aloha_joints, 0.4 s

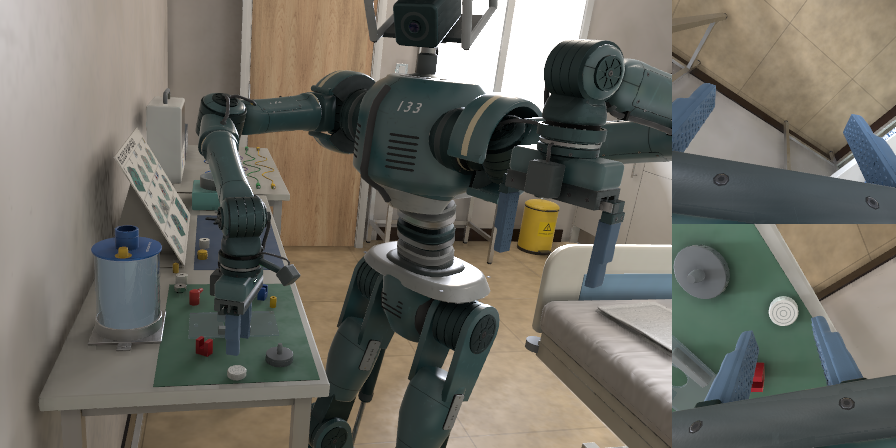R joints 89 -2 -112 74 -84 69 -60, 450 65 69, 0 -1 -100, 71 71 -1, 47. L joints 49 110 -32 115 -70 101 -166, 279 473 328, 1 1 -100, -1 100 1, 110. Torso joints 472. Base. Camera 861 818 544, -59 -75 -30, -80 60 8
[0.853, 1.920, -0.551, 2.010, -1.226, 1.760, -2.891, 1.00, 1.559, -0.035, -1.953, 1.289, -1.469, 1.208, -1.049, 0.43, 0.472, 0.000, 0.000, 0.000]

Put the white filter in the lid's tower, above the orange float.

[0.853, 1.920, -0.552, 2.009, -1.226, 1.760, -2.891, 1.00, 1.521, -0.044, -1.974, 1.260, -1.490, 1.181, -1.058, 0.43, 0.472, 0.000, 0.000, 0.000]
